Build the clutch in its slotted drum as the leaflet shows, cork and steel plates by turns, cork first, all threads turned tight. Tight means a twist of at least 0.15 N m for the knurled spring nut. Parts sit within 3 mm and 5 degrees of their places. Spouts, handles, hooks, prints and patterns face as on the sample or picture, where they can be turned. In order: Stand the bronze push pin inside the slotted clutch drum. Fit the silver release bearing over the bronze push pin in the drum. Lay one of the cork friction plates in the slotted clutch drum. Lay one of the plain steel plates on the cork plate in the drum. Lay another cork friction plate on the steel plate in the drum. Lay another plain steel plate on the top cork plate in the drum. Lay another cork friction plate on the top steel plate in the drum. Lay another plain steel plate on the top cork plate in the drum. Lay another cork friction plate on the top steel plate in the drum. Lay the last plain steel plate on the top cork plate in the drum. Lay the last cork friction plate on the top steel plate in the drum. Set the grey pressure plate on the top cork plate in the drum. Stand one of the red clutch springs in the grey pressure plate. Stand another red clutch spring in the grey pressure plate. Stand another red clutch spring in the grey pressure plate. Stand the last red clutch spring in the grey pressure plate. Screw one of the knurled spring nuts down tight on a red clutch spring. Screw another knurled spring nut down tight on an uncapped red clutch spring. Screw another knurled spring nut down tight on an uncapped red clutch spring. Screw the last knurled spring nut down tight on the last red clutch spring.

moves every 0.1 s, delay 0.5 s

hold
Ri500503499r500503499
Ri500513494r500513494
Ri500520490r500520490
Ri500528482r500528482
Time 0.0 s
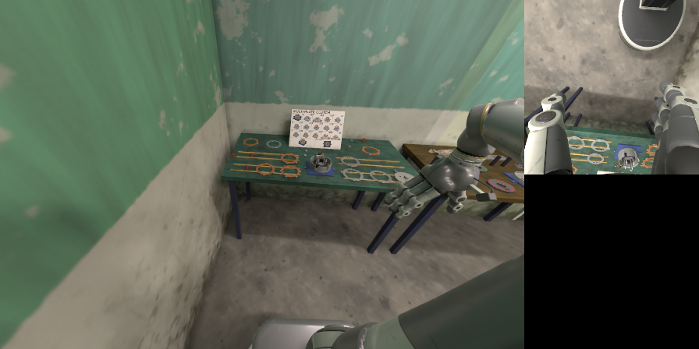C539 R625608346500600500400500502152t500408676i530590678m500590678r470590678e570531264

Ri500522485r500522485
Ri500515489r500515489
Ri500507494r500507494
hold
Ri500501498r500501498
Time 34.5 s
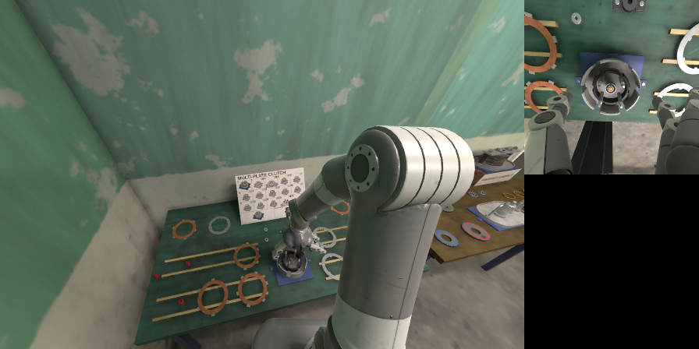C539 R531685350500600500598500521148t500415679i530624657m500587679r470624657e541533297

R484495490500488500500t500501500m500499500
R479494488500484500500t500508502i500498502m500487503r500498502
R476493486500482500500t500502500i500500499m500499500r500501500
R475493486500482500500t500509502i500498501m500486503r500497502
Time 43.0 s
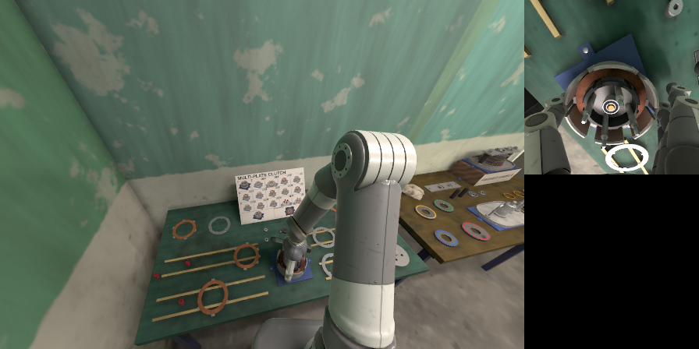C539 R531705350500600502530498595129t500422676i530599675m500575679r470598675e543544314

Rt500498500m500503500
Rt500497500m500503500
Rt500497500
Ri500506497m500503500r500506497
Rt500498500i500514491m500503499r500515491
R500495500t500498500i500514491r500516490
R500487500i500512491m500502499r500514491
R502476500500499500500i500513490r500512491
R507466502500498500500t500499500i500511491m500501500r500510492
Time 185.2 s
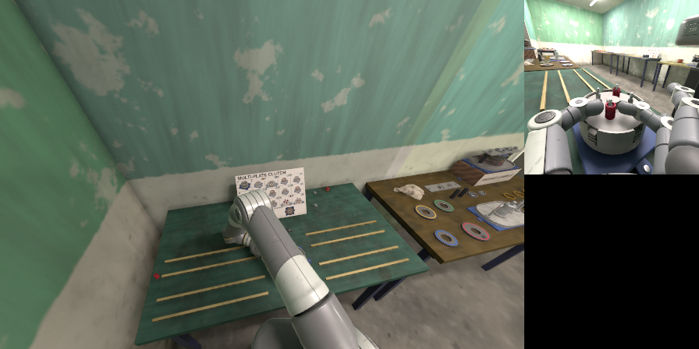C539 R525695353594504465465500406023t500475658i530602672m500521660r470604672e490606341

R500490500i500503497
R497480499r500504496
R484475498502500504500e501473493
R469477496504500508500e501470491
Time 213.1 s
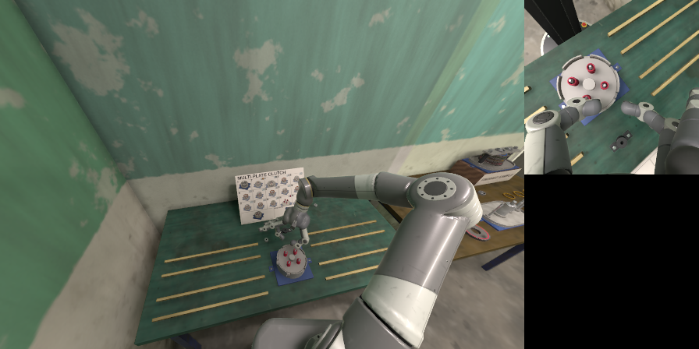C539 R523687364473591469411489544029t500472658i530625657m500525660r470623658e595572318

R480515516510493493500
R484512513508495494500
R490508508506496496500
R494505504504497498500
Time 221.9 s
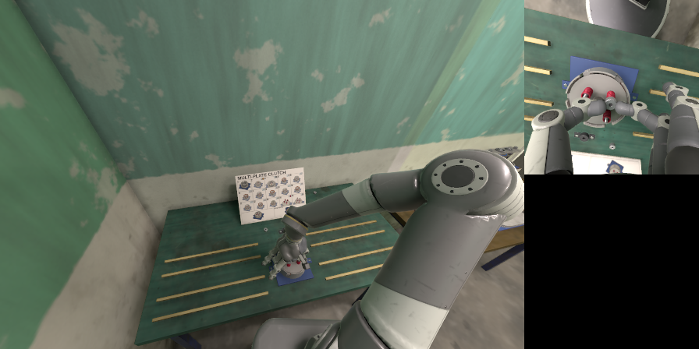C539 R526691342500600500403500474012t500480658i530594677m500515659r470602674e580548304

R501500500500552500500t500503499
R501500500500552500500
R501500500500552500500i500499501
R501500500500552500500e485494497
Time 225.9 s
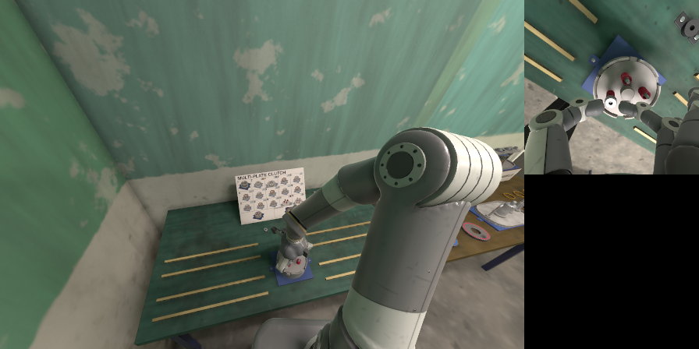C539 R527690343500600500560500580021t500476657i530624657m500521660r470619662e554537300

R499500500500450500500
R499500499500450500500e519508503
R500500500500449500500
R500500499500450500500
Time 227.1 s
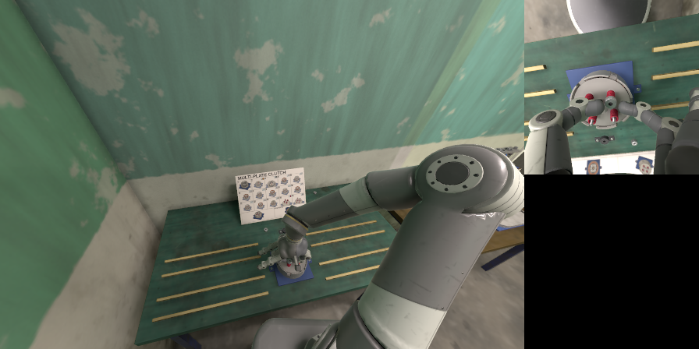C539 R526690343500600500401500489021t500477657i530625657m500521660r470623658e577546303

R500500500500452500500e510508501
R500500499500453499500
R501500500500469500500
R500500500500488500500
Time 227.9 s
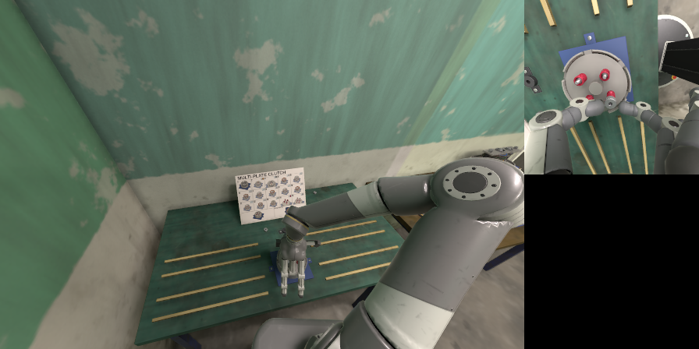C539 R526690342500600500502500400021t500477657i530625657m500521660r470623658e587553305

R500502500500503500500
R500501499500507500500t500499500m500495500
R500501498500524500500t500500499i500500501m500497499r500501499e478484497
R500501499500541500500t500505497i500496503m500492495r500498501e466476496
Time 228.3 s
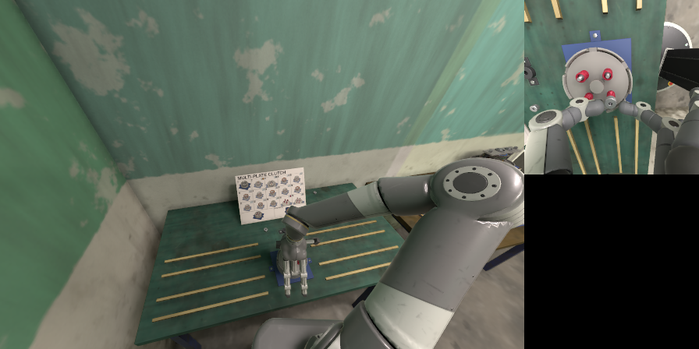C539 R527690342500600500507500400021t500477657i530625657m500521660r470623658e587553305

R499500501500549500500t500505498i500494505m500495497r500496504
R499500501500550500500t500504499i500493506m500497499
R500500501500551500500i500495504
R500500501500552500500i500495504m500495499r500499500
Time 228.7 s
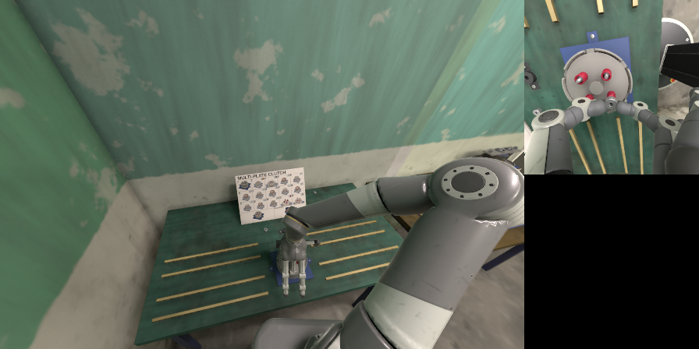C539 R526691342500600500496500400014t500479658i530625657m500516660r470623658e587553305

R500500501500552500500t500504498i500494505m500494498r500498502
R500500501500552500500t500505498i500494504m500493497r500496503
R500500501500552500500i500494504m500492497r500494504e485494499
R500500501500552500500t500506497m500491496r500496503
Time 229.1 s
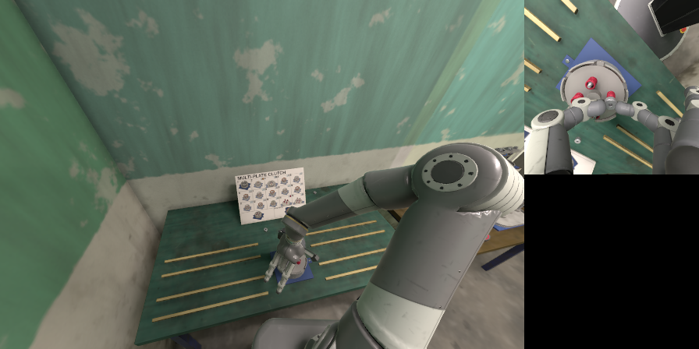C539 R526691342500600500430500428012t500480657i530619662m500515659r470618662e575545304

R501500501500552500500t500507497i500496502m500490496r500496503
R501500501500553500500i500496502m500489495r500495503
R501500500500553500500t500508496i500496503r500496503
R501501500500552500500i500497502m500488494r500497502
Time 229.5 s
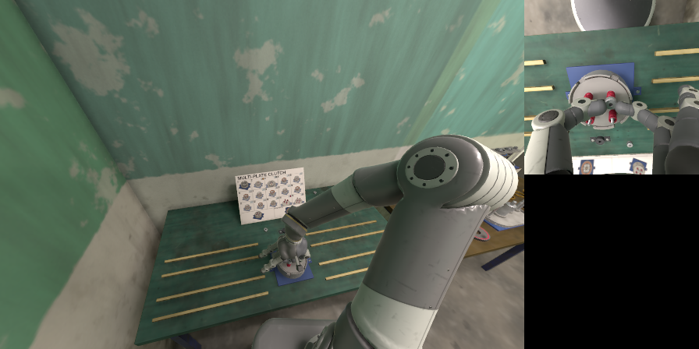C539 R526691343500600500400500501012t500480658i530612667m500515659r470616664e567541303

R501501500500552500500t500508495i500496502m500487493r500496502
R501501500500552500500t500509495i500496502m500486493r500497501e488497498
R502501500500552500500i500496502r500497502
R502500500500552500500t500510495i500496502m500485492r500494503
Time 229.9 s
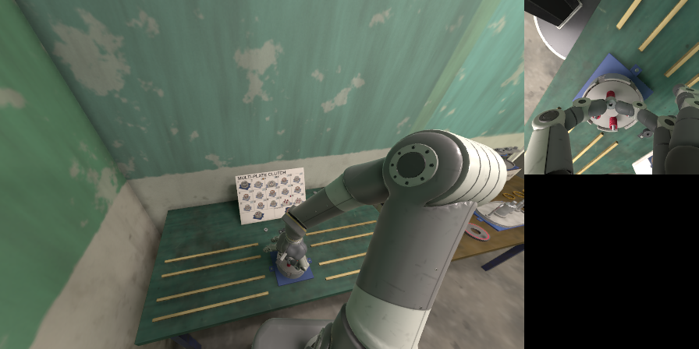C539 R526691343500600500431500573012t500480658i530607670m500515660r470609669e560539302

R502500499500552500500
R502501499500552500500t500511494i500496502m500483491
R501501499500552500500i500496502r500495502
R501501499499553500500
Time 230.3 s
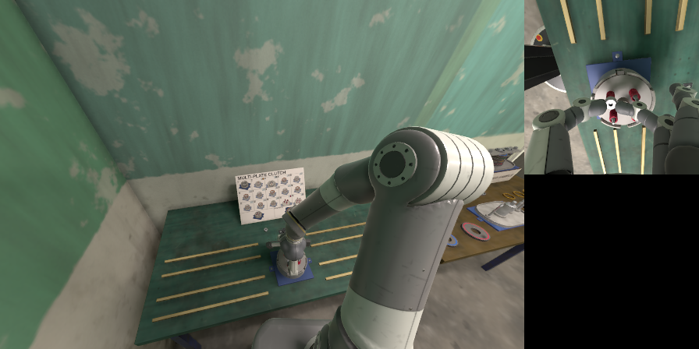C539 R526691343500600500504500600012t500480658i530603672m500516660r470605671e553536301

R501501498499552500500i500497502r500496502e489499499
R501501498500552499500
R501501498500552499500
R500501498500552500500
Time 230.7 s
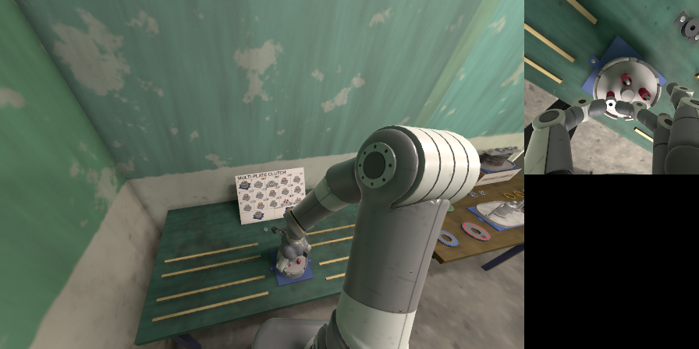C539 R527691343499600500575500566012t500480658i530599674m500515660r470600674e546535300

R500501498500552500500
R500501499499552500500e490500500
R500501499499552500500
R500500499500551500500
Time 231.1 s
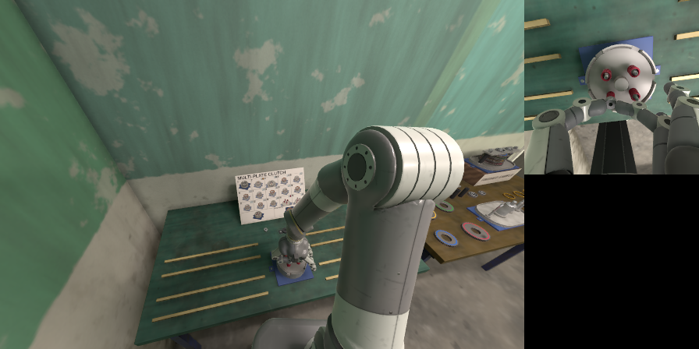C539 R527691343500600500600500492012t500480658i530596676m500515660r470596676e540534299

R500500499500534499500
R500500499499513499500
hold
R500501500500500500500
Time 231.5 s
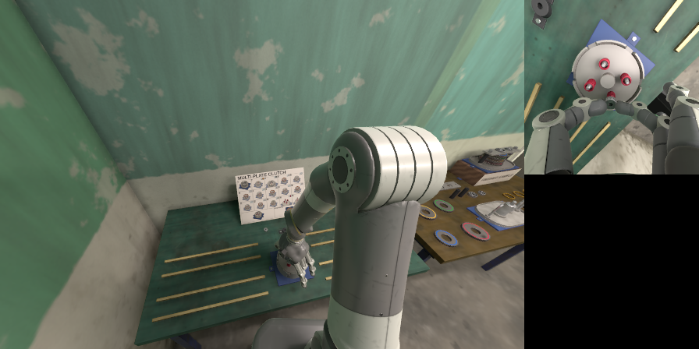C539 R527691343499600500563500423012t500480658i530595676m500515660r470595676e535534298

hold
hold
R500499500500499500500t500510494m500486492r500499500
R500498500500498500500t500504498m500494497
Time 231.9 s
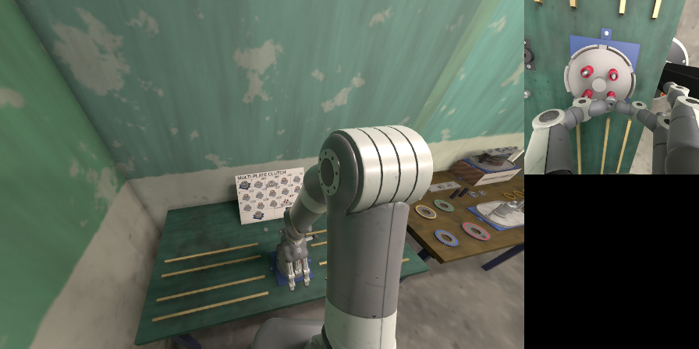C539 R527691342500600500527500404012t500480658i530595676m500515660r470595676e531534297

R500498500500497500500t500499500m500501500r500501500
R500498500500493500500t500498500m500502500r500501500
R500498500500475500500t500496500m500504500
R501499500500456501500t500495500i500502499m500506500r500501499
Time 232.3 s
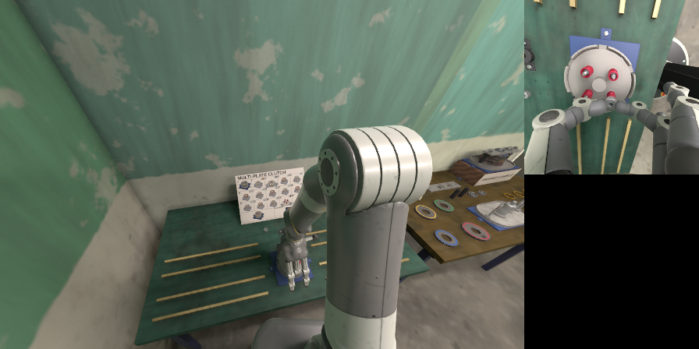C539 R527691342500600500527500404012t500480658i530595676m500515660r470595676e531534297

R501500500500448501500t500497500i500515492r500515492
R501501500500447500500i500522487r500517491
R500501501500448500500i500522486r500516490
R500500501500448500500t500501500i500514490r500514489
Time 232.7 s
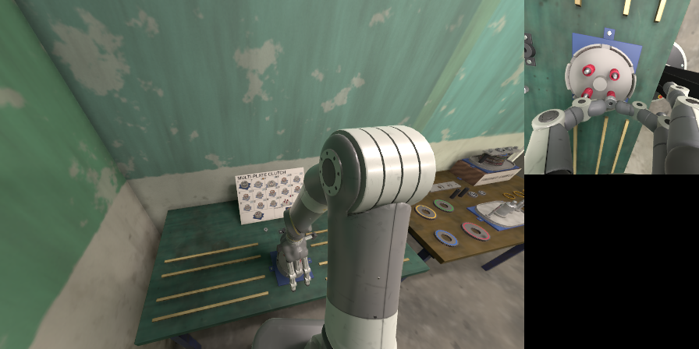C539 R527690342500600500537500407013t500479658i530595676m500516660r470596676e531534297

R500499501500447500500i500509493r500512490
R500500500500447500500i500505495r500510492
R500500501500448500500r500505496
R500500501500448500500i500504496r500503498
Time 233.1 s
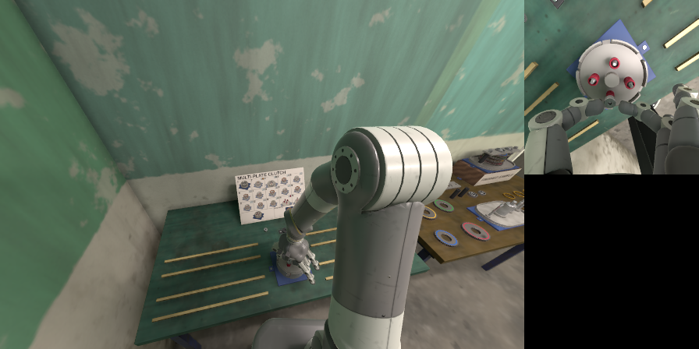C539 R527690342500600500592500460022t500476658i530611668m500521660r470610669e536534297

R500500500500447500500i500505496
R499500500499448500500
R499500500499448500500e518503504
R499500500500448501500
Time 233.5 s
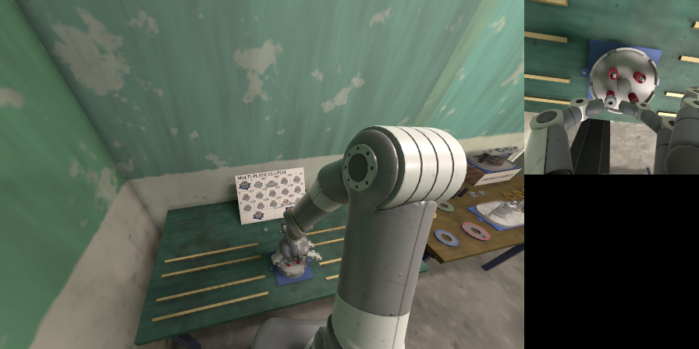C539 R527690343500600500592500539021t500477658i530621660m500521660r470623658e540534298

R500500500500448501500
R500500500500448500500
R499500500500447500500
R499500500500447500500
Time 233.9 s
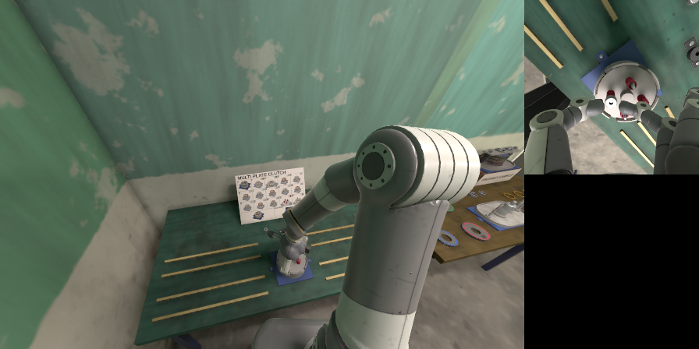C539 R527690343501600500536500593021t500477658i530624658m500521660r470625657e545535299

R500500499500448500500
R500500499500448500500
R500500499500448500500e520507503
R500500500500448500500
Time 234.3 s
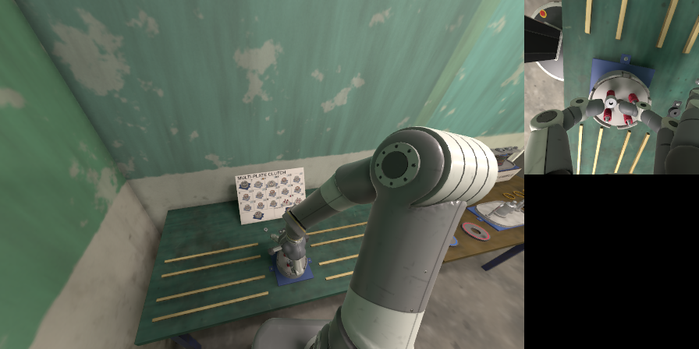C539 R526690343500600500457500590021t500477658i530625657m500521660r470625657e553536300

R500500500500447500500
R500500499500447500500
R500500499500448500500
R501500500500448500500
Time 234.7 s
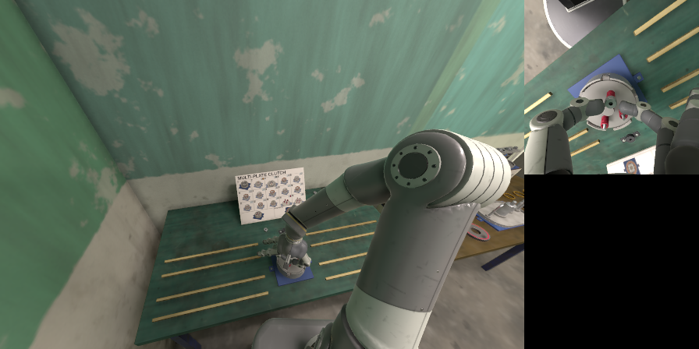C539 R526690343500600500405500531021t500477658i530625657m500521660r470625657e559538301

R501500500500448500500
R500500499500448500500e519510502
R500500499500448500500
R501500500500452500500
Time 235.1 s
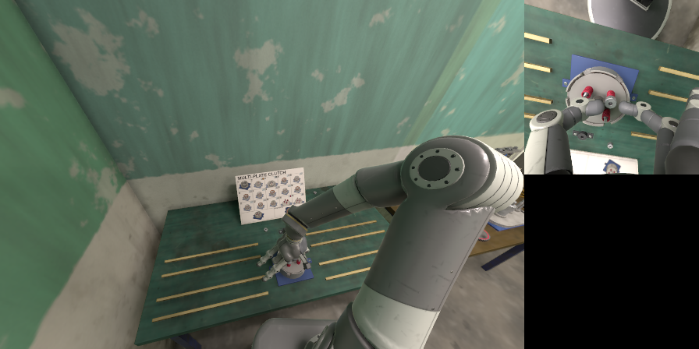C539 R526690342500600500412500452021t500477658i530625657m500521660r470625657e568541302

R500500500500470500500
R500500500500489500500
hold
hold
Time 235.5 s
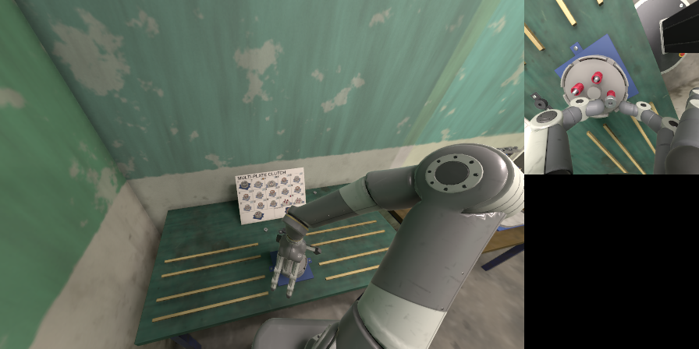C539 R526690342500600500473500404021t500477658i530625657m500521660r470625657e576545303

R500502500t500503500m500496500
R500503500500502500500t500505500m500495500
R500502500500503500500m500495500
R500500500500507500500t500504500m500495500
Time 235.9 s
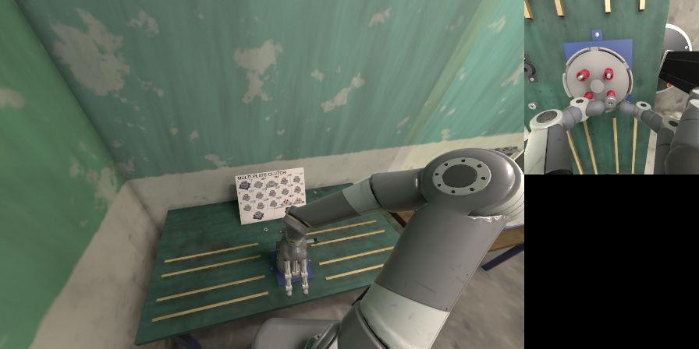C539 R527690342500600500511500401021t500477658i530625657m500521660r470625657e580548303

R500500499500525500500t500499500m500495500
R500500499500543500500t500501498i500499501m500496498r500499501
R499501499500550500500t500502498i500497503m500495497r500497503e486493499
R499501500500551500500t500505498i500496504m500495497r500496504
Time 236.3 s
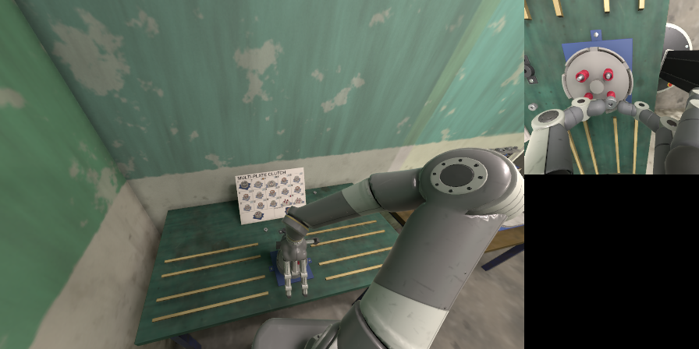C539 R526691342500600500509500400015t500479658i530625657m500518660r470625657e580548304

R500500501500552500500
R500500501500552500500t500505498i500496503m500494497r500497503
R500500500500551500500t500505498i500497502m500492497r500497502
R500500501500551500500t500505497i500498501m500492496r500497503
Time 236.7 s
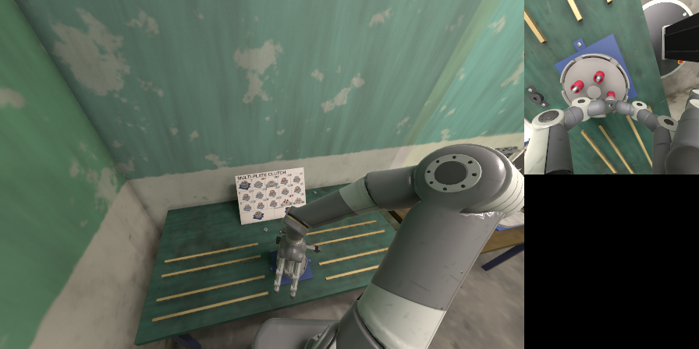C539 R526691342500600500464500407013t500479658i530625657m500515661r470625657e576546304

R500500501499551500500e487495500
R500500501500551500500t500506497i500502498m500490495r500499500
R500500501500551500500
R500500501500552500500t500507496i500503498m500488494r500496503
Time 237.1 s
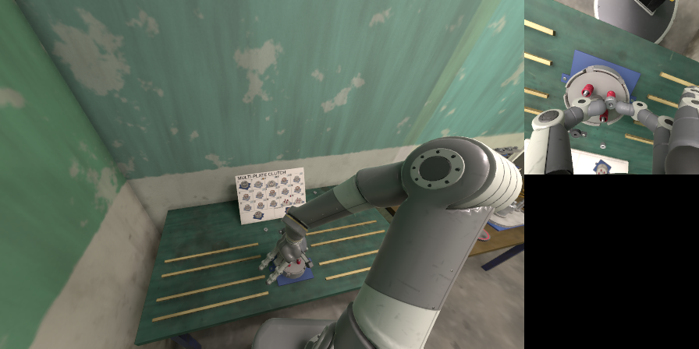C539 R526691343500600500408500460013t500480658i530618663m500516660r470621661e569542303

R501500500500552500500t500508496i500503498r500492505
R501500500500551500500m500487493
R501500500500551500500e488497498
R501500500500551500500t500509495i500499501m500485492r500494504
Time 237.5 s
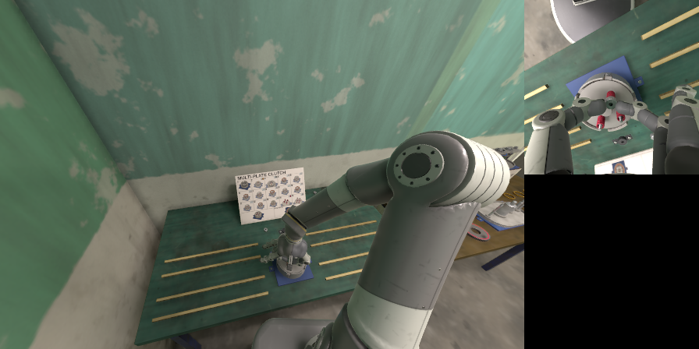C539 R526691343500600500407500537013t500480658i530611668m500516661r470616664e561539302

R501500500500551500500i500498501r500494504
R501500500500551499500t500510494m500484491r500493504
R501500499500551499500i500498501m500483491
R501500499500551500500t500511494i500494504m500483490
